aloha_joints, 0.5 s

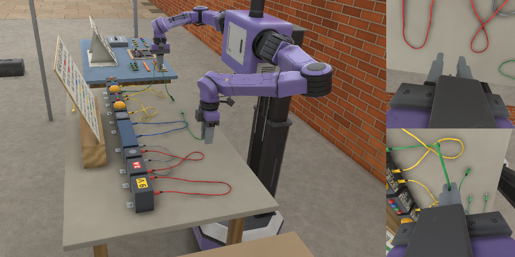R joints 70 84 105 125 -61 -106 159, 403 -339 997, 0 -1 -100, -100 -8 0, 3. L joints 113 92 52 129 -72 -95 68, 364 359 947, 0 0 -100, 3 -100 0, 30. Torso joints 821. Base. Camera 744 1380 1569, -27 -84 -47, -96 28 5
[1.968, 1.614, 0.916, 2.250, -1.249, -1.654, 1.181, 0.32, 1.219, 1.467, 1.839, 2.174, -1.071, -1.845, 2.779, 0.03, 0.821, 0.000, 0.000, 0.000]

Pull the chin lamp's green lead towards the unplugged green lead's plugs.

[1.967, 1.614, 0.916, 2.251, -1.249, -1.654, 1.182, 0.32, 1.066, 1.627, 1.641, 2.317, -1.432, -1.471, 2.687, 0.00, 0.821, 0.000, 0.000, 0.000]
